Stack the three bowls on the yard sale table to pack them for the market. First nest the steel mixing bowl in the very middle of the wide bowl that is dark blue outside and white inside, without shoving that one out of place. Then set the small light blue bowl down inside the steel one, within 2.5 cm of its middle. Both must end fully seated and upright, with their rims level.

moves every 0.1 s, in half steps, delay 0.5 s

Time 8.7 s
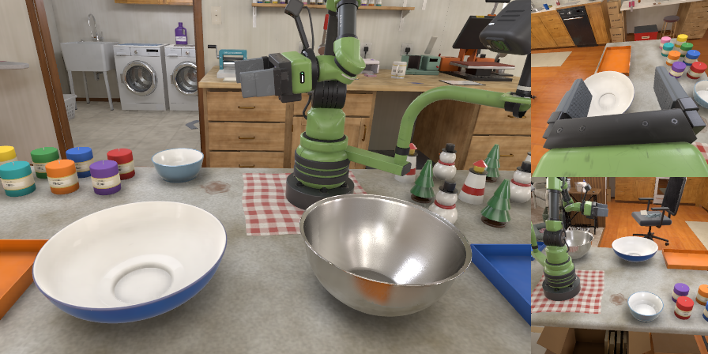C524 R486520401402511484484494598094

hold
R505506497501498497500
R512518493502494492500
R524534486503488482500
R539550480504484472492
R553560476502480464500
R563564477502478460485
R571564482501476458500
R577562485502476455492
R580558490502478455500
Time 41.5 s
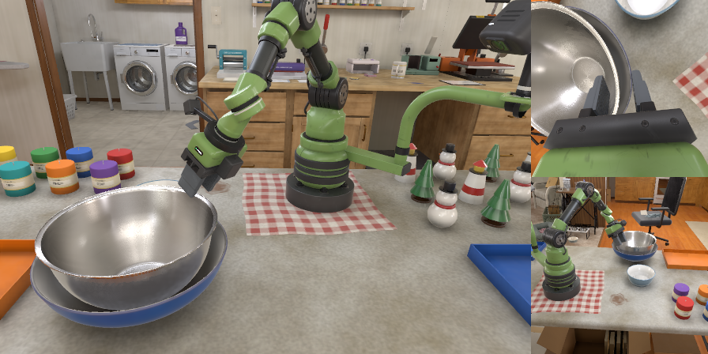C524 R467567395452586518555514582035

R478556601487536501500
R482550580491528501500
R487540556493520500500
R491526533
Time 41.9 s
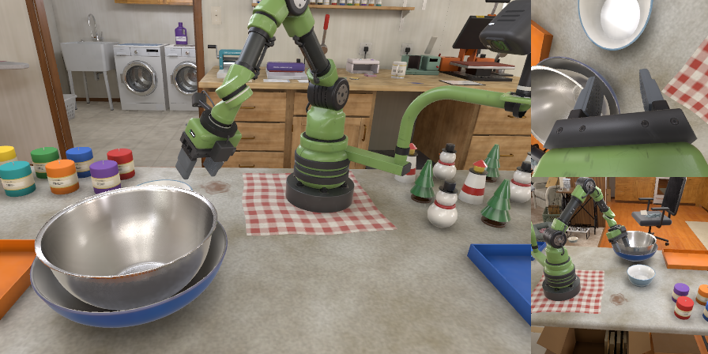C524 R463569414457588520572520567055

hold
hold
hold
hold
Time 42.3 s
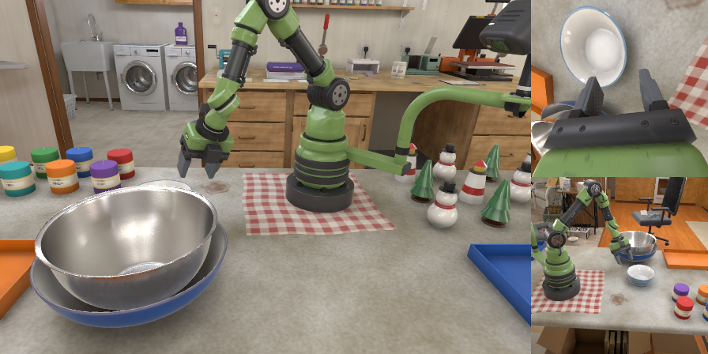C524 R459577431462590521584525548055

R495512503501500502497
R490524506
R481542511500502500497
R478554513500500500494
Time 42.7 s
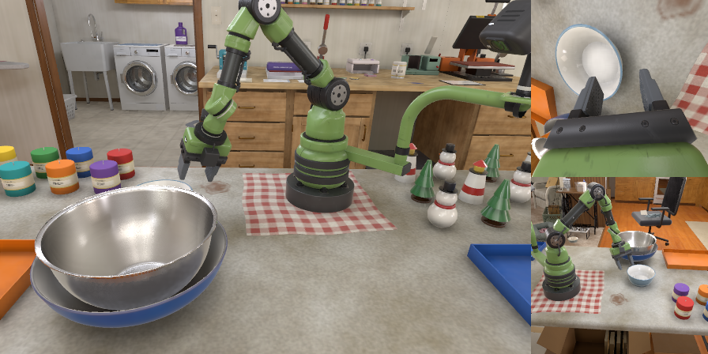C524 R458581436463590522586525544055

R476558514500500500500
R479552512
R483540510
R488530507
R493518504
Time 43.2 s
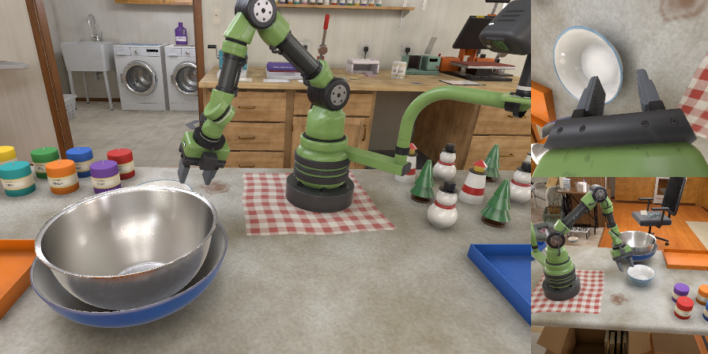C524 R456584436462590522586525543049

hold
R498502501
R498500501500500500460
R500500500500500500460
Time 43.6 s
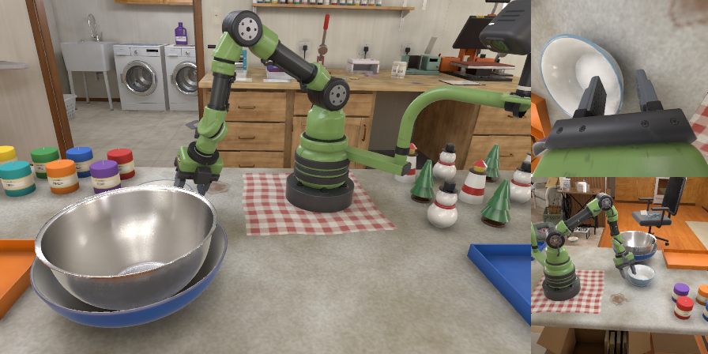C524 R453593439463590522586525543046

R500500500500500500460
R500500500500500500477
hold
hold
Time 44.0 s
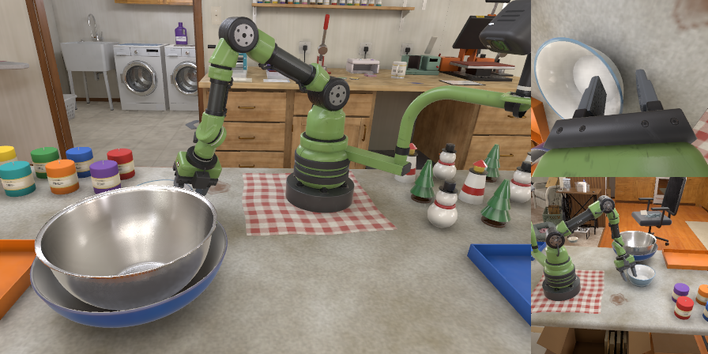C524 R452596439462590522586525543046

hold
hold
R500486500
R500470500
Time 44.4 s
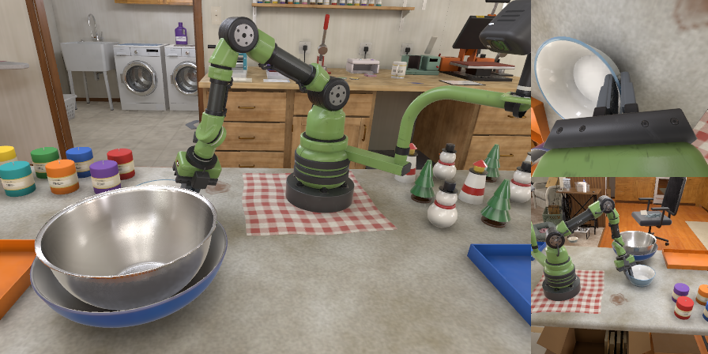C524 R452596439462590522586526543009

R501444497
R500422496
R499400494499496503500
R496388493499492503500
R496382489498486501500
R496382486498484501500
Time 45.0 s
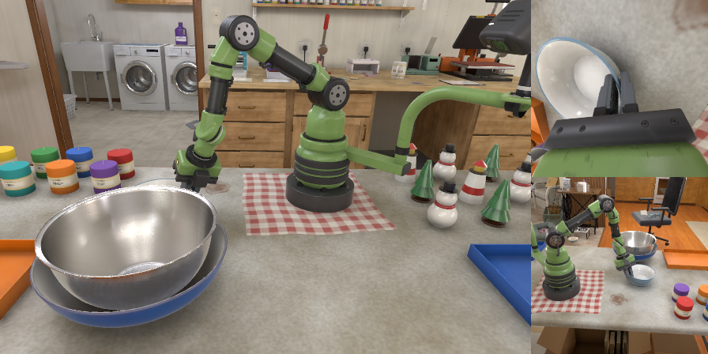C524 R452594439463590522587525544009

R496390481498484501500
R497400479499484503500
R497420479499488503500
R499442482499492503500
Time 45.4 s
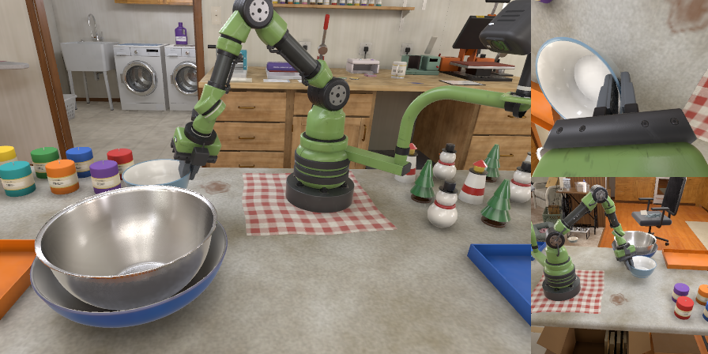C524 R452579439462590522586525545009

R500466488
hold
hold
hold
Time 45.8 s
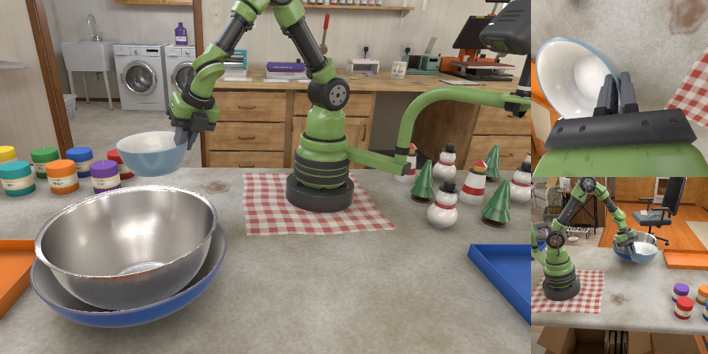C524 R451561436461590518581525553009

hold
hold
R500494479
R499490459498496501500
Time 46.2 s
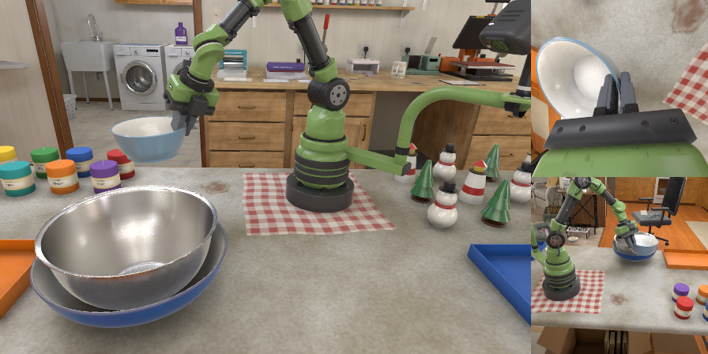C524 R451553434460590517579525556009

R496486426498484501500
R495484404500470500500
R492486391502460499500
R491488389502454499500
R493496393502452499500
R494502395502450499500
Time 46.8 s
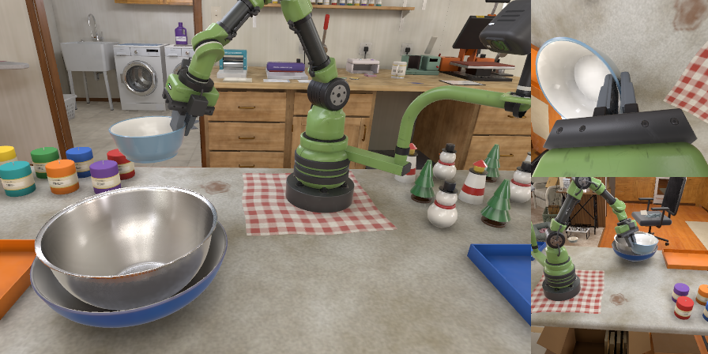C524 R451553431460590516579525556009

R495514396502450499500
R496524398502450499500
R498542404502452499500
R499556410502454499500
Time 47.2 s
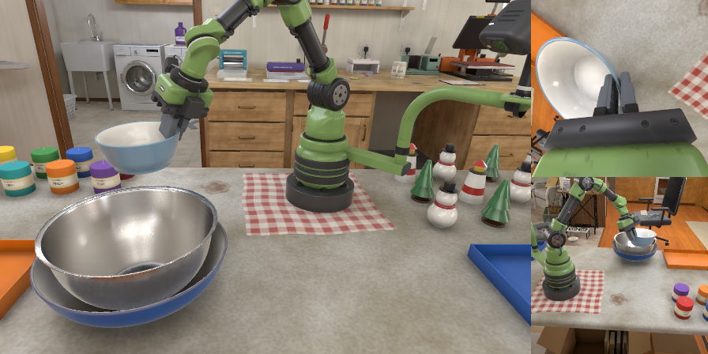C524 R450551414459591510567523571009

R499562431502462499500
R496556454500474500500
R498538476498484501500
hold
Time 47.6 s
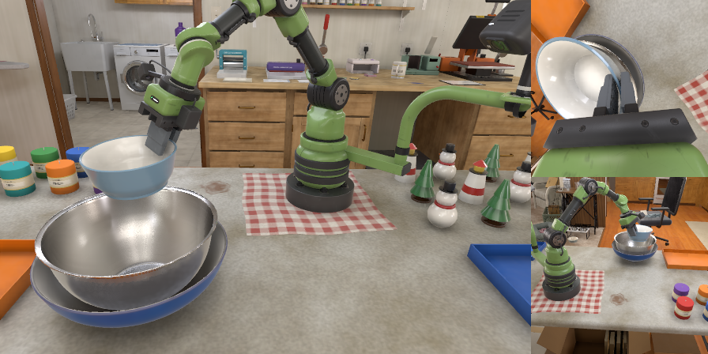C524 R449553397459591500544520588009

hold
hold
hold
R499510494502500499500
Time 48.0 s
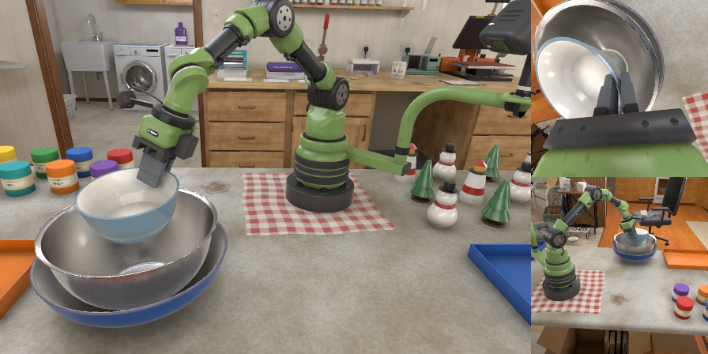C524 R449563384461592492523518596009

R497526488505500497500
R498548485510500497500
R496564486514500496500
R498568489511500498500
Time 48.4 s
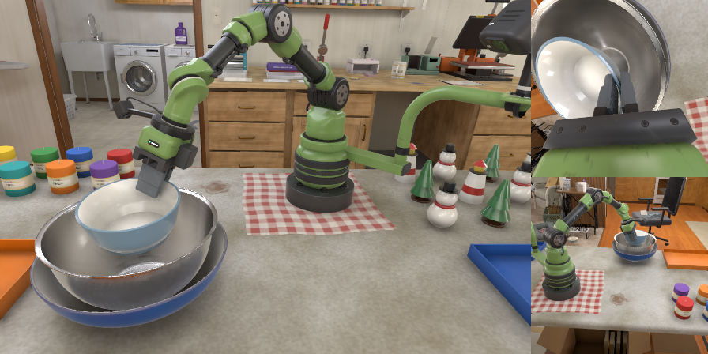C524 R449565383461592491519518596009

R499564494
R501552497
R499540498
R499530498
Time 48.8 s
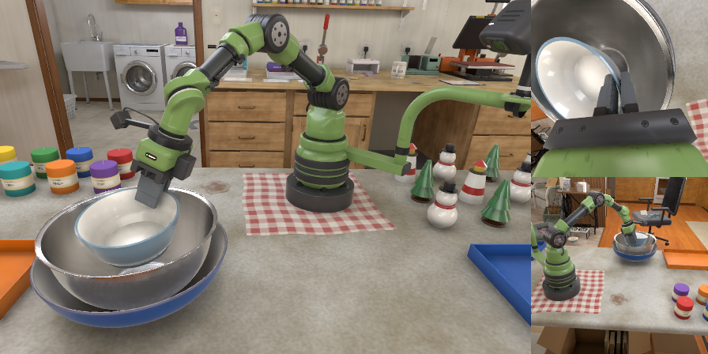C524 R449571381463593495520513597009

R499522498
hold
R500504500
hold
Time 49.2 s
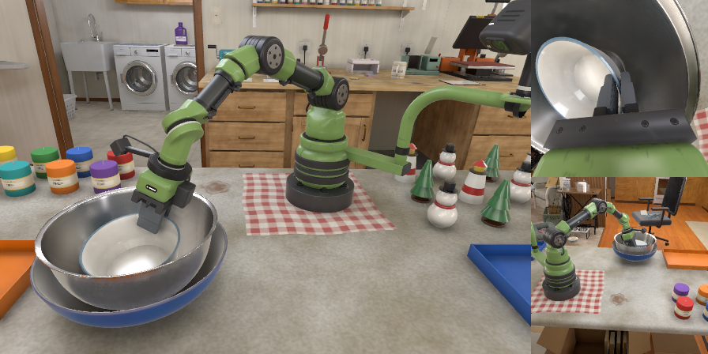C524 R449582380463593499520509598009

hold
hold
R500500500502500499527
hold
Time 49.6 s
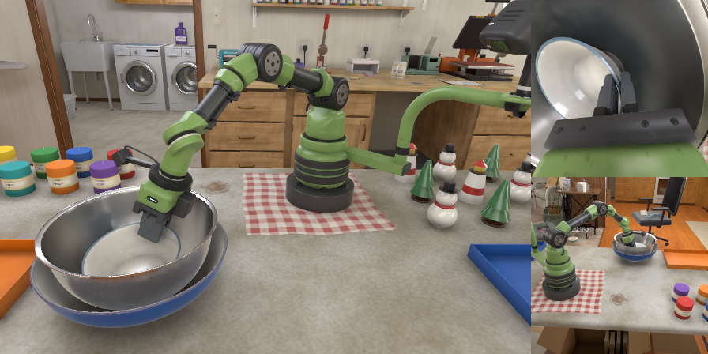C524 R448586380463593499520509598009

hold
hold
R500492500
R500478500
R500456500
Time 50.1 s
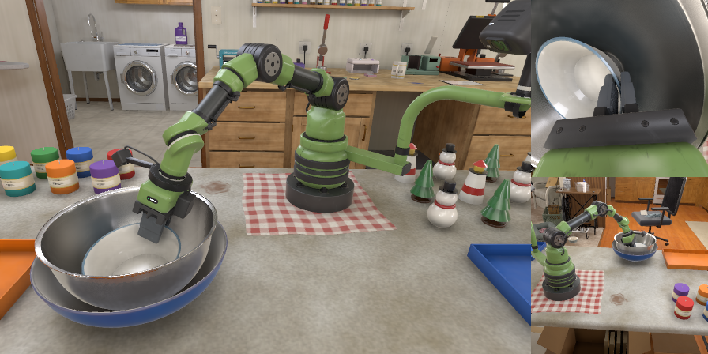C524 R448586380463593499520508598019

R500432500
R504410502
R509396508498500501500
R523396519496500505519
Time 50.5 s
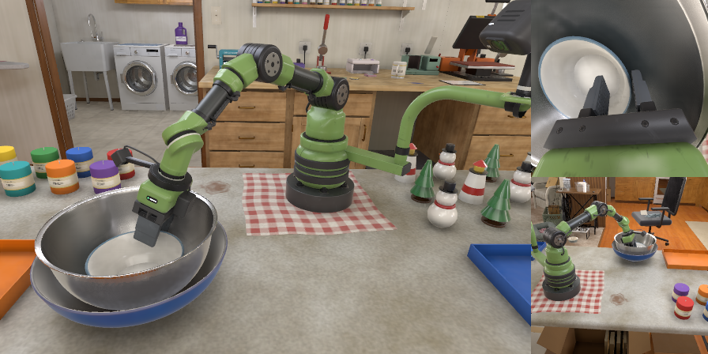C524 R448585380464593500520508598036

R535400533490500510500
R547414545486500515538
R553430552483500519500
R554450549484500516518
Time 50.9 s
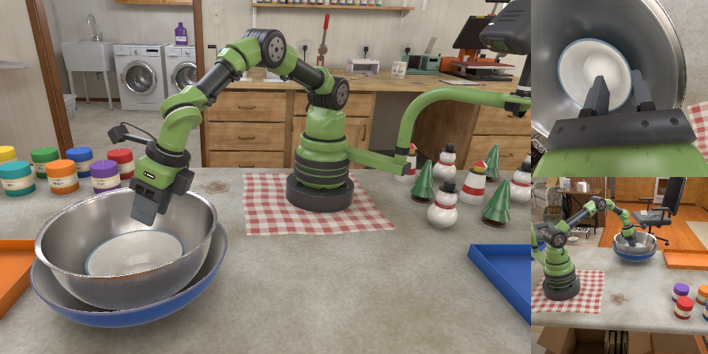C524 R449573380464593499520508598036

R547468542488500512500
R533482529492500507500
hold
hold
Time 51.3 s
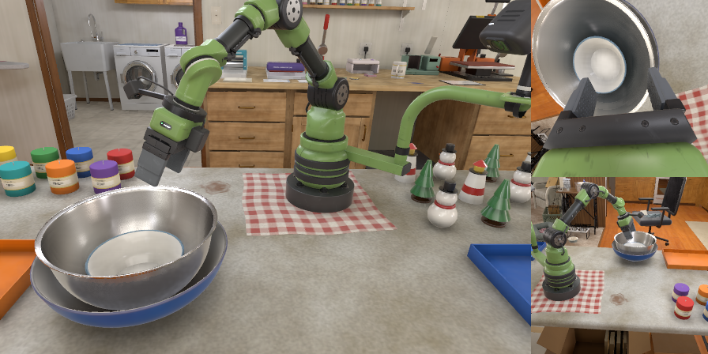C524 R455556386457590494519516597082

R503500501
hold
hold
hold
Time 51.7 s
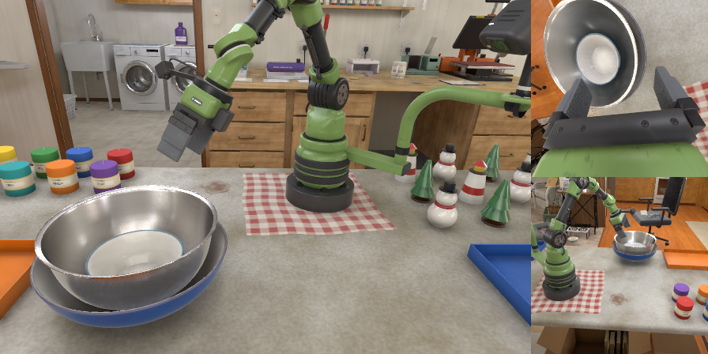C524 R462551393451586487517524596094

hold
hold
hold
hold
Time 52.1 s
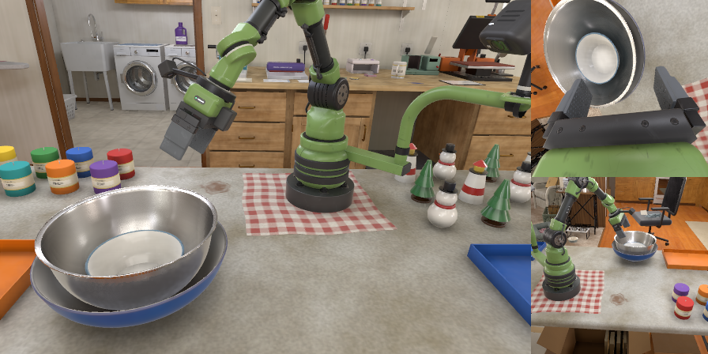C524 R462550393451586487517524596094

hold
hold
hold
hold
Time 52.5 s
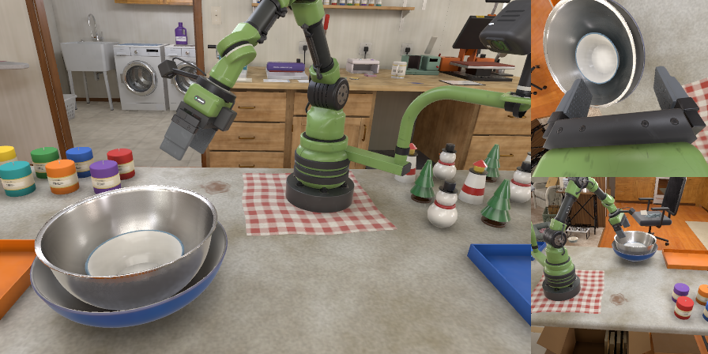C524 R462550393451586487517524596094

done
